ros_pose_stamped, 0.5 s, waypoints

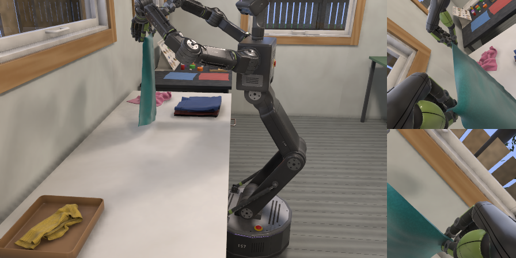R 597 57 1302, 19 3 -98, 89 41 18, 0, tips 17 42 125, 22 55 127, 2 47 125, -13 47 122, -28 49 109. L 549 278 1301, 20 -8 -98, -46 87 -17, 0, tips 13 -48 122, 22 -51 126, 3 -45 125, -13 -47 122, -28 -49 109. Base. Camera -213 1850 1534, 28 -88 -38, -95 -30 0
right_pose: {position: {x: 0.5973, y: 0.0573, z: 1.3019}, orientation: {x: 0.538, y: 0.838, z: 0.062, w: 0.071}}
right_gripper: {position: 0.0000}
right_thumb: {thumb_x: 0.0174, thumb_y: 0.0420, thumb_z: 0.1246}
right_index: {index_x: 0.0218, index_y: 0.0547, index_z: 0.1267}
right_middle: {middle_x: 0.0023, middle_y: 0.0467, middle_z: 0.1252}
right_ring: {ring_x: -0.0126, ring_y: 0.0473, ring_z: 0.1218}
right_little: {little_x: -0.0276, little_y: 0.0488, little_z: 0.1094}
left_pose: {position: {x: 0.5489, y: 0.2777, z: 1.3012}, orientation: {x: -0.243, y: 0.964, z: -0.065, w: 0.086}}
left_gripper: {position: 0.0000}
left_thumb: {thumb_x: 0.0132, thumb_y: -0.0476, thumb_z: 0.1225}
left_index: {index_x: 0.0218, index_y: -0.0512, index_z: 0.1259}
left_middle: {middle_x: 0.0027, middle_y: -0.0450, middle_z: 0.1250}
left_ring: {ring_x: -0.0129, ring_y: -0.0472, ring_z: 0.1220}
left_little: {little_x: -0.0278, little_y: -0.0493, little_z: 0.1087}
base: {forward: 0.0000, left: 0.0000, turn_left: 0.000}

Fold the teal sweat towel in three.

right_pose: {position: {x: 0.5964, y: 0.0587, z: 1.3024}, orientation: {x: 0.538, y: 0.838, z: 0.062, w: 0.071}}
right_thumb: {thumb_x: 0.0196, thumb_y: 0.0775, thumb_z: 0.1049}
right_index: {index_x: 0.0188, index_y: 0.0305, index_z: 0.1155}
right_middle: {middle_x: 0.0056, middle_y: 0.0368, middle_z: 0.1193}
right_ring: {ring_x: -0.0126, ring_y: 0.0479, ring_z: 0.1217}
right_little: {little_x: -0.0279, little_y: 0.0496, little_z: 0.1094}
left_pose: {position: {x: 0.5479, y: 0.2789, z: 1.3015}, orientation: {x: -0.243, y: 0.964, z: -0.065, w: 0.086}}
left_gripper: {position: 0.0005}
left_thumb: {thumb_x: 0.0195, thumb_y: -0.0781, thumb_z: 0.1043}
left_index: {index_x: 0.0186, index_y: -0.0293, index_z: 0.1153}
left_middle: {middle_x: 0.0055, middle_y: -0.0370, middle_z: 0.1196}
left_little: {little_x: -0.0277, little_y: -0.0498, little_z: 0.1092}
base: {forward: -0.0231, left: 0.1183, turn_left: 0.030}
